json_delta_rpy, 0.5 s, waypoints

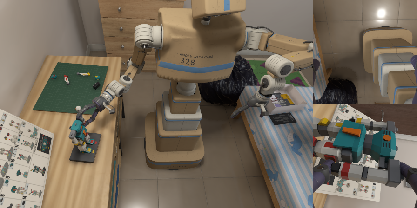R 344 -575 968, 76 -64 -11, 13 -1 99, 85, tips 0 -50 146, 0 52 146. L 346 221 996, 0 0 -100, 0 -100 0, 126, tips 0 75 146, 0 -74 147. Base. Camera 876 -313 1784, -61 9 -79, 6 100 7

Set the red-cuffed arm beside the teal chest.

{"right": {"position": {"x": 0.2, "y": 0.1, "z": -3.2}, "grip": 0.58, "thumb": {"thumb_x": 0.0, "thumb_y": -1.1, "thumb_z": 0.0}, "index": {"index_x": 0.0, "index_y": 1.1, "index_z": -0.1}}, "left": {"position": {"x": 0.1, "y": -0.1, "z": 0.0}, "rotation": {"roll": 0.0, "pitch": -0.1, "yaw": 0.0}}, "base": {"forward": 0.1, "left": 0.0, "turn_left": 0.0}}
